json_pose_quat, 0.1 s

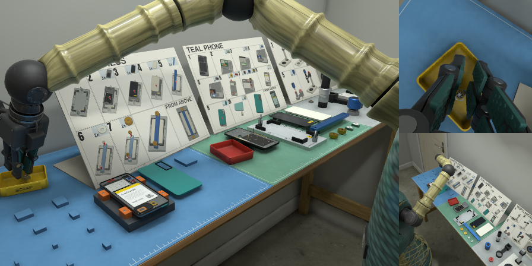R 925 52 902, 45 -5 -89, -11 -99 0, 14. Base. Camera 250 504 1262, 40 -84 -37, -90 -43 0
{"arm": {"position": [0.925, 0.052, 0.902], "rotation": [0.012, 0.971, -0.056, 0.234], "gripper": 0.014}, "base": [0.000, 0.000, 0.000]}

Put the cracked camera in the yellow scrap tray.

{"arm": {"position": [0.925, 0.051, 0.890], "gripper": 0.012}}
